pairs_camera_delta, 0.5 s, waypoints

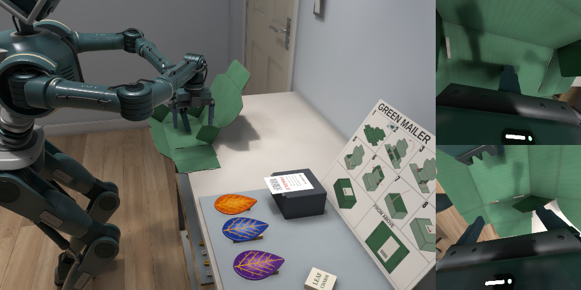R -84 -74 1363, -4 88 48, 96 -9 25, 110. L -114 -62 1506, 25 94 24, 21 19 -96, 0. Base. Camera 1479, 0 -87 -49

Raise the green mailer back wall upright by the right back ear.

R: position x=-38 y=+18 z=-3 rotation rx=-2.5 ry=-3.9 rz=+7.7 grip=-1 | L: position x=-11 y=-31 z=-17 rotation rx=+0.0 ry=-0.3 rz=+0.5 | base forward=+0 left=+0 turn_left=+0.0
